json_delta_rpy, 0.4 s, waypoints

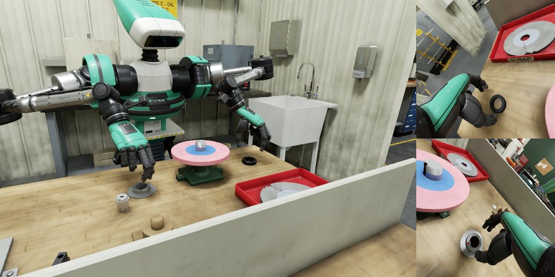R 448 -198 64, 1 0 -100, 97 24 1, 55, tips 15 12 124, 24 81 126, 6 82 125, -10 41 66, -22 39 59. L 456 195 66, -1 0 -100, -78 -63 1, 64, tips 15 -8 124, 23 -87 126, 6 -86 125, -10 -40 66, -22 -39 60. Base. Camera 1045 -377 365, -79 52 -33, 55 84 2

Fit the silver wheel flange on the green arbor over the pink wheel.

{"right": {"position": {"x": 0.0, "y": 0.0, "z": -4.0}, "rotation": {"roll": 0.5, "pitch": 0.3, "yaw": 0.0}, "thumb": {"thumb_x": 0.1, "thumb_y": -0.3, "thumb_z": 0.0}, "index": {"index_x": 0.0, "index_y": -0.7, "index_z": 0.0}, "middle": {"middle_x": 0.1, "middle_y": 0.4, "middle_z": 0.0}, "ring": {"ring_x": -0.7, "ring_y": -0.8, "ring_z": 0.1}, "little": {"little_x": 0.5, "little_y": 0.3, "little_z": 0.1}}, "left": {"position": {"x": 0.0, "y": 0.0, "z": -6.0}, "rotation": {"roll": 0.0, "pitch": -0.2, "yaw": 0.0}, "thumb": {"thumb_x": 0.1, "thumb_y": 0.3, "thumb_z": 0.0}, "index": {"index_x": 0.0, "index_y": -0.6, "index_z": -0.3}, "middle": {"middle_x": 0.0, "middle_y": -0.5, "middle_z": 0.1}, "ring": {"ring_x": 0.0, "ring_y": 0.0, "ring_z": -0.7}, "little": {"little_x": 0.3, "little_y": 0.8, "little_z": -0.4}}, "base": {"forward": 0.3, "left": -0.2, "turn_left": 0.0}}
